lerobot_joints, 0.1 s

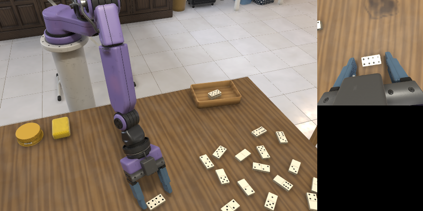R joints 0 42 64 98 -29 -15 16, 525 -305 34, 48 -25 -84, -47 -88 0, 68. Camera 713 -635 675, -35 66 -66, 89 46 -1
{"j1.pos": -0.4, "j2.pos": 41.6, "j3.pos": 64.0, "j4.pos": 97.7, "j5.pos": -28.6, "j6.pos": -15.3, "j7.pos": 16.4, "grip.pos": 72}

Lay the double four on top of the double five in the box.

{"j1.pos": -0.5, "j2.pos": 41.6, "j3.pos": 65.2, "j4.pos": 96.7, "j5.pos": -28.1, "j6.pos": -15.4, "j7.pos": 16.0, "grip.pos": 72}
